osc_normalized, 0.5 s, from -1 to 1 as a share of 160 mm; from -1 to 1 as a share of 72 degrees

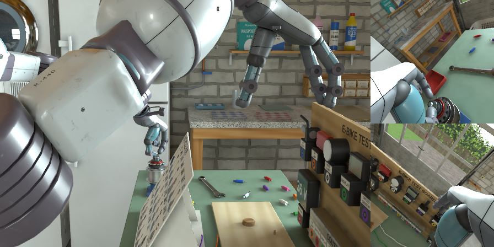R 692 -367 474, 0 0 -100, 100 0 0, 119, tips 21 -14 152, 30 130 154, 6 130 155. L 582 468 141, -2 1 -100, -56 -83 0, 9, tips 22 -36 134, 27 -78 136, 9 -55 79. Base. Camera 389 -1052 584, 19 96 -21, 98 -19 1

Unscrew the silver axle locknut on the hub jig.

[0.000, 0.000, 0.000, 0.000, 0.000, 0.000, -1.00, 0.000, 0.000, 0.000, 0.000, 0.000, 0.000, 0.000, 0.000, 0.000, 0.008, -0.006, 0.000, -0.006, 0.001, -0.656, 0.87, 0.006, -0.013, 0.000, -0.007, 0.000, -0.006, -0.003, 0.004, 0.078, 0.000, 0.000, 0.000]
